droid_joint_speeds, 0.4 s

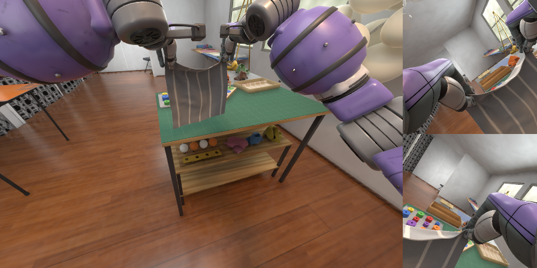R joints 123 25 -51 82 -145 67 -144, 750 -80 291, 56 10 -82, 81 15 57, 0, tips 15 42 124, 22 50 126, 4 46 125, -12 47 122. L joints 144 35 -81 108 39 -86 75, 647 85 290, 57 5 -82, -82 -7 -57, 0, tips 14 -40 124, 22 -48 125, 4 -48 126, -12 -47 122. Torso joints 246. Base. Head 0 37. Camera 219 0 362, 80 0 -60, 0 -100 0

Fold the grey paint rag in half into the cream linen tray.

[0.00, 0.00, 0.00, -0.01, 0.00, -0.01, -0.01, 1.00, 0.000, 0.000, 0.000, 0.000, 0.000, 0.000, 0.000, 0.000, 0.000, 0.000, 0.000, 0.000, 0.00, -0.01, 0.00, -0.01, 0.00, 0.00, 0.00, 0.99, 0.000, 0.000, 0.000, 0.000, 0.000, 0.000, 0.000, 0.000, 0.000, 0.000, 0.000, 0.000, 0.000, 0.006, -0.003, 0.000, 0.00, 0.00]
